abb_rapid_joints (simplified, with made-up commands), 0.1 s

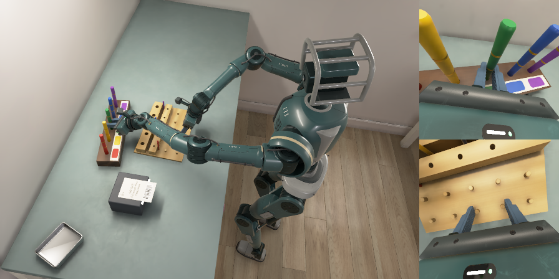R joints 100 -9 -115 68 -89 60 62, 531 119 25, 33 10 -94, 29 -96 1, 67. L joints 89 25 -112 45 45 -27 -109, 801 306 75, 87 14 -47, 15 -99 0, 14. Torso joints 444. Base. Camera 46 963 1219, 23 -56 -80, -88 -47 7
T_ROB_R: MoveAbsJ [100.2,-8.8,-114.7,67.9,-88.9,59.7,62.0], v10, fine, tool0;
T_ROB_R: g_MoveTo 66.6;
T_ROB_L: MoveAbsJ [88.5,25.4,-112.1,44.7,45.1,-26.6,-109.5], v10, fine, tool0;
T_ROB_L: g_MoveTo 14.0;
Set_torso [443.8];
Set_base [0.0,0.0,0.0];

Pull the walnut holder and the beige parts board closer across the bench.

T_ROB_R: g_MoveTo 60.6;
T_ROB_L: g_MoveTo 9.6;
